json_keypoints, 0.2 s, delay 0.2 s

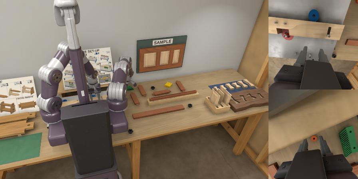R 536 -309 72, 8 31 -95, 97 -25 0, 42. L 293 -65 241, 1 0 -100, -8 -100 0, 42. Base. Camera -864 -37 1173, 77 -22 -60, -26 -96 1
{"right": {"points": [525.6, -346.2, 185.2, 505.8, -301.4, 71.4, 565.5, -316.8, 71.6]}, "left": {"points": [292.0, -65.0, 360.9, 290.3, -95.9, 240.9, 295.1, -34.2, 240.9]}, "base": [0.0, 0.0, 0.000]}

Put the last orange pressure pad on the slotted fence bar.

{"right": {"points": [525.4, -345.3, 138.2, 506.3, -300.0, 24.4, 566.0, -315.5, 25.0]}, "left": {"points": [292.2, -65.0, 360.8, 290.4, -96.0, 240.9, 295.2, -34.3, 240.8]}}
